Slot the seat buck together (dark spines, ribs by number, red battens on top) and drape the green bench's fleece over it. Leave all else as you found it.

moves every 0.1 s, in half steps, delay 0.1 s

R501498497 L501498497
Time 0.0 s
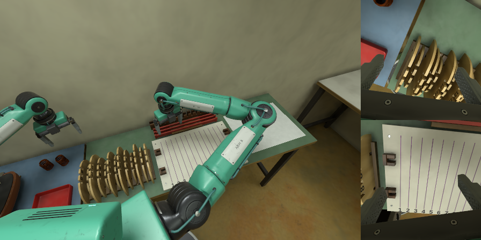C549 R481661380500600501583500556110e570621358 L365650359500600500582500557110e324608276

B499498499
B498493498
R501498497 L501498497 B495486497
B493478495
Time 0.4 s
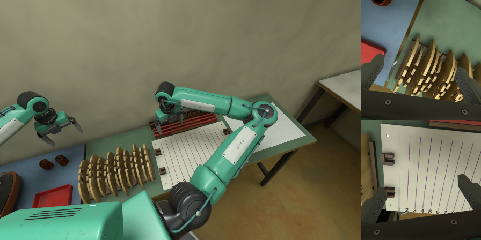C549 R483661380500600500583500556110e572621358 L367651359500600500583500556110e325608277

B490470492
B488464490
B486458489
B484452487
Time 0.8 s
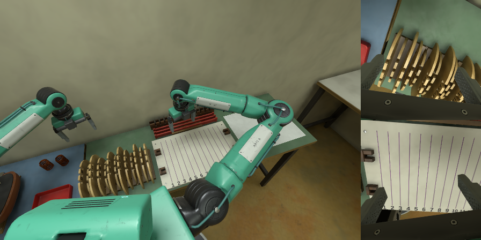C549 R499661383500600500584500554110e586621358 L384650365500600500584500554110e338607283

B482446486
B480442485
B479438483
B478435482
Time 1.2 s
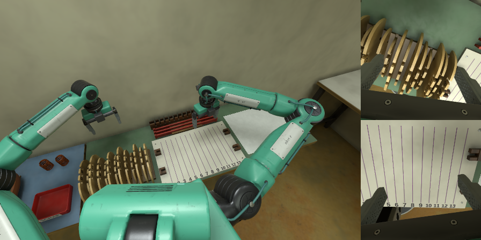C549 R524661387500600500586500551110e613621359 L408651373500600500586500551110e362608294

B477432482
B476430482
B476429481
B476429480
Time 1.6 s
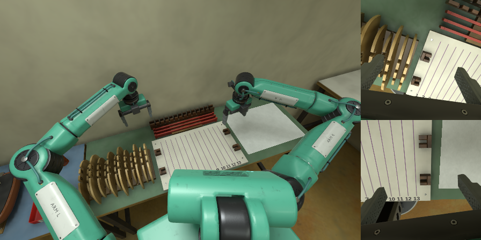C549 R566661391500600500589500546110e647621358 L449651384500600500589500546110e393608306

B476430481
B476431481
B477433482
B478435483
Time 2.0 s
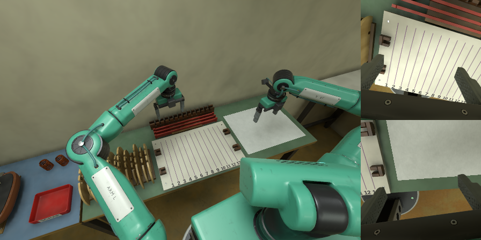C549 R604661393500600500591500541110e684621356 L487650392500600500591500541110e427608317

B479439484
B481444485
B483449486
B485454488
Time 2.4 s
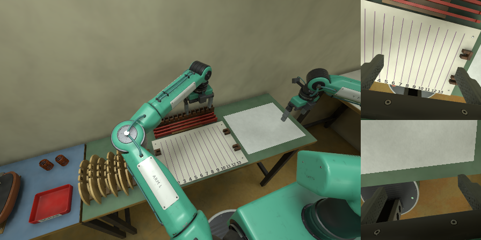C549 R636661392500600500593500537110e715621352 L519650397500600500593500537110e457608325

B486460489
B489467491
B491474493
B494481495
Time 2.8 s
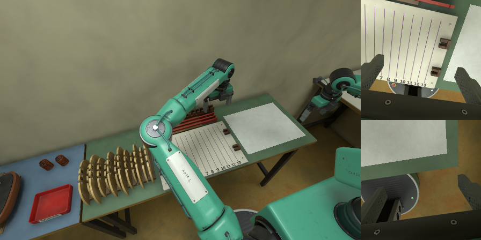C549 R655661391500600500594500534110e736621348 L538650400500600500594501534110e478608330

B496488497
hold
hold
hold
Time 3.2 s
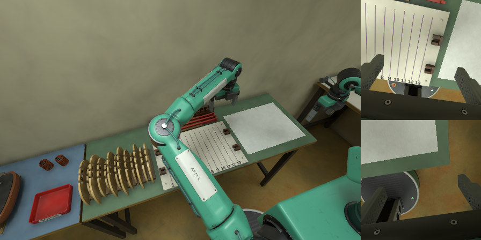C549 R662661391500600500594500533110e743621347 L546650400500600500594500533110e484608331

hold
hold
R488500503501506502500 L494502502500494500460
R470500513502512503500 L480508506502484499460
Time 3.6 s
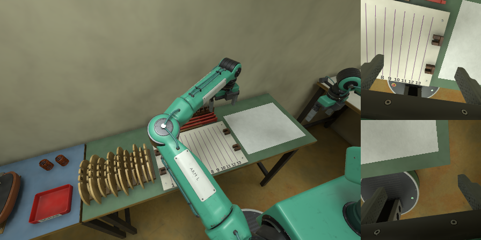C549 R662661391500600500594500533110e743621347 L545650400500600500594500534108e484608332

R446502524504520507500 L464516515502472499460
R429502534506528508500 L454522521503462498460
R419504541505534511500 L449526528503454498460
R414506544506538513460e445460551 L443528529504450499476
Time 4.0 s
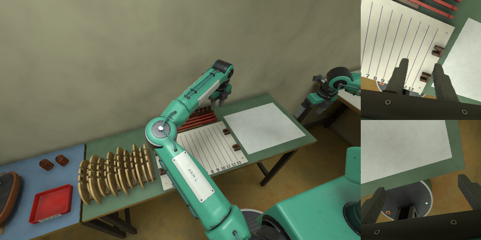C549 R650662397495600503598504517110e738617353 L538654404501600501584499554027e482610330

R414506544506538513460 L443528529504448499500
R414504544508536512460 L443528529506446498500e489510495
R412504545508536512460 L441528530505446497500
R412504545508538512460 L441528530505448497500
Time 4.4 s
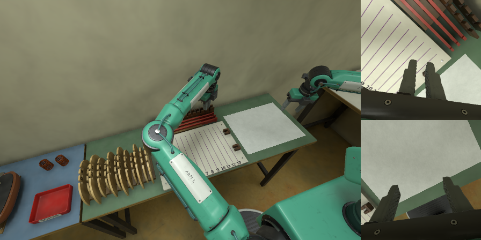C549 R632664407489599509599512491056e726609363 L526661411501600504558496581014e479612329

R412504545506538513460 L441530530504448499500
R415504546506538513474e428476544 L442528532504446499500
R415504546509538513500 L442528532504446499500
R415504546509536513500 L441530530504448499500
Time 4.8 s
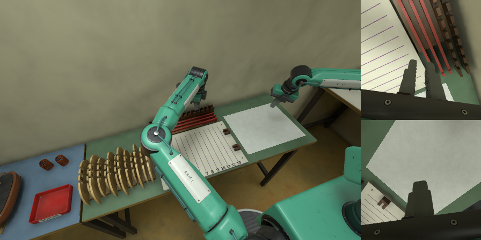C549 R614665416484597517591521465000e712605373 L514667418500600507523493597014e477616329

R415506546508536512500 L443532529506450498500
R416504547506538513500 L446534527505454497500e504518509
R415504546506538513500 L455536523503462498500
R416502547508536512500 L466534518503468501500
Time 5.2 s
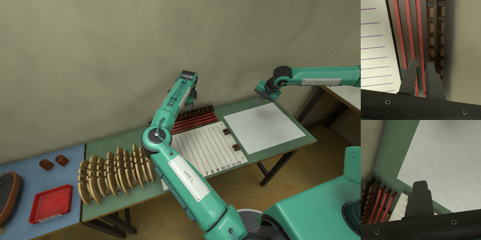C549 R597667426482595526577530443000e697602381 L502675424498600509488491599014e477619329

R418504546508536512500 L476538514503476501500
R418504546509538513500e406496522 L477542513503480501500
R418504546508538512500e404498519 L483546511502486499500
R418502546508536512500e402502516 L487546509502490499500
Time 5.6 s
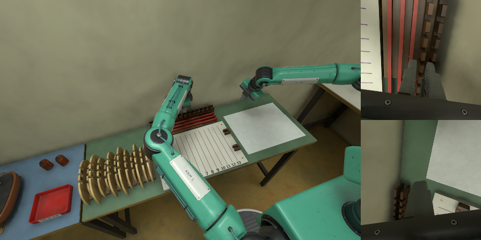C549 R579668436482592535556539427000e679601386 L497683428497599510472489595014e477624331

R421502544508536512500 L492540506500494500500
R429504541508534512500 L497532502
R445502530506526508500 L500516500
R465500519504516507500
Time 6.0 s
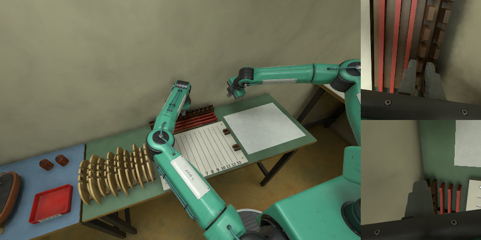C549 R563670445484589543534546418000e660601388 L495692429497599510468490594014e478628332

R485496510502508503500
R497496502 L503496498
hold
hold
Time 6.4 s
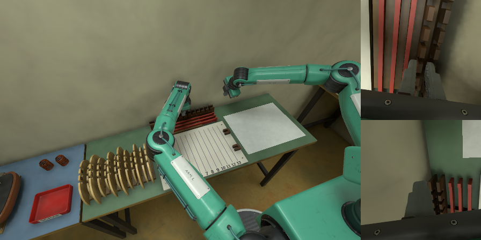C549 R559670447485588544528547416000e653602388 L495691429497599510468489594014e478629332

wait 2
R503496498 L502496496
R505496497
L502496496
hold
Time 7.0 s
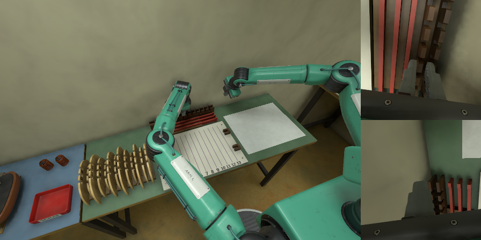C549 R560670446485588545529547416000e654602388 L495691429497599510468489594014e478629332

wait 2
L500508500
L499520503
L499532503
L499534503
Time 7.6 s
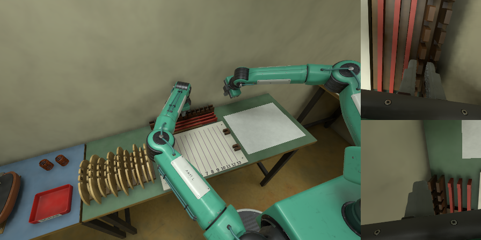C549 R560669446485588545529547416000e654602388 L495693430497599510468489594014e479630333

L501530502e511516509
L500524500e510514508
L502514499e510508508
Le508506504
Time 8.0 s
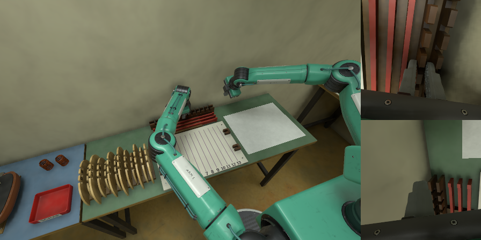C549 R560669447485588545529547416000e654602389 L495700430497599510468489594014e479633334

hold
L501496497501500502496
hold
L502498499500500500497
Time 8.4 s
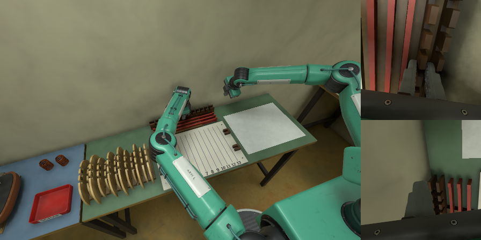C549 R560669446485588544529547416000e654602388 L495701430496599510468489594010e480633334

hold
L500496500
L500484500
L502468499
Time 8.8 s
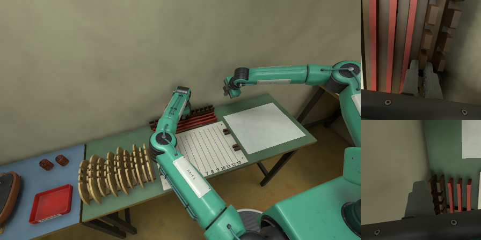C549 R560669446485588545529547416000e654602388 L495701430497600509468490594008e480633334

L502438496
L505412489
L508398476
L514404459e479448473
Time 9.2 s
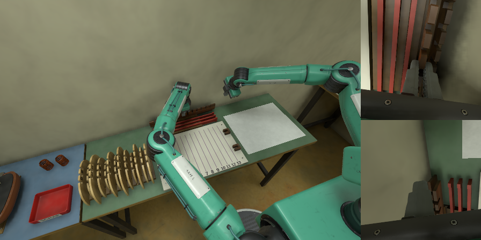C549 R560670447485588544529547416000e654602388 L495691429497599510468490594008e478628332

L521422435499500498500
L528446413496500498500
L532476401494500499500
L534498397494500499500e456492450
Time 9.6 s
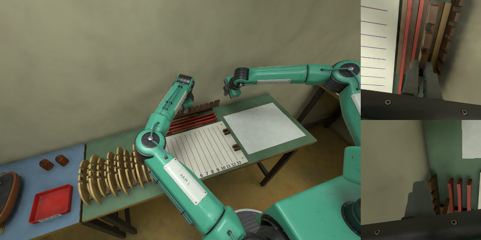C549 R560670446485588544529547416000e654602388 L499675417497600510468490594008e471618323

L535514394494500499500e459496450
L536518393493500497500e462498451
L536518393493500497500
L537518395
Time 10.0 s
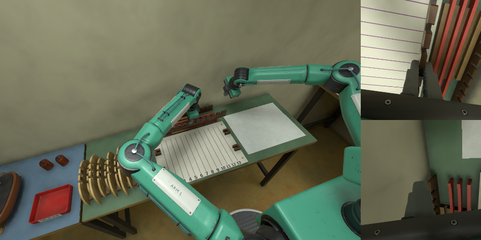C549 R560670446485588544529547416000e654602388 L506676396498600506468493595008e461617312

L536520396494500499500
L536520396493500497500
L534518400493500497500e478508464
L532516408e483502468
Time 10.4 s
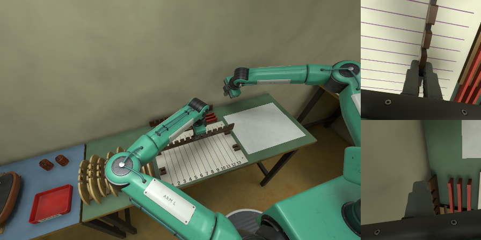C549 R560670446485588544529547416000e654602388 L514680375499600503468497595008e455618302

L527518429496500498500
L518524452
L509528474
L505526489
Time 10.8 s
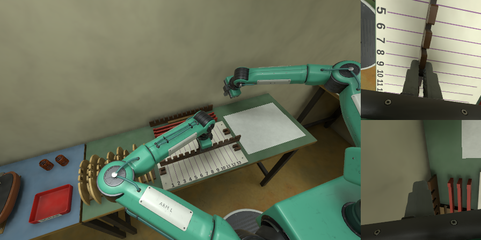C549 R560669446485588545529547416000e654602388 L519685360500600501468499595008e452619296

L503514498
L502504499
hold
hold
